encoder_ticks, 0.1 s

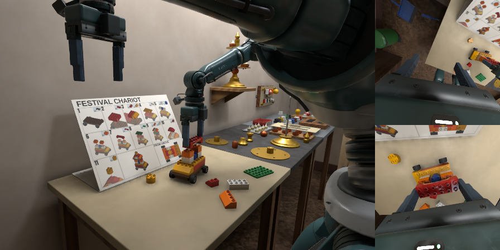R joints 100 13 -118 90 -79 64 62, 452 -27 128, -1 1 -100, 18 -98 -1, 94. L joints 106 65 -85 104 -79 107 51, 423 332 344, 1 0 -100, 19 -98 0, 88. Torso joints 424. Base. Camera -24 586 346, 62 -76 -21, -77 -64 3
3185,2196,703,3075,1154,2779,2753,94,3251,2792,1081,3230,1149,3262,2634,88,424,0,0,2048

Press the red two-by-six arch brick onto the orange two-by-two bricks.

3185,2196,703,3075,1153,2779,2753,85,3251,2792,1081,3230,1149,3262,2634,88,424,0,0,2048
